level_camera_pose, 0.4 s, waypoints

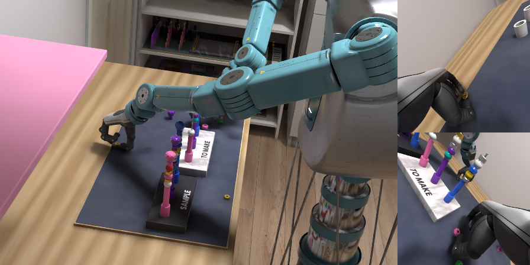R 113 908 1687, -4 100 -1, -98 -4 -18, 17, tips 17 25 106, 17 69 107, 7 44 74. L -127 931 1538, -3 100 2, 88 4 -47, 12, tips 18 -28 107, 17 -66 108, 6 -44 74. Base. Camera 939, 5 49 87, 99 -10 0
R528727672496600499402496482017t500500500i500500500m500500500 L468733634497600502588504453012t500500500i500500500m500500500 B500500500

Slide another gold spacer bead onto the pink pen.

Rt500499500 L468734634
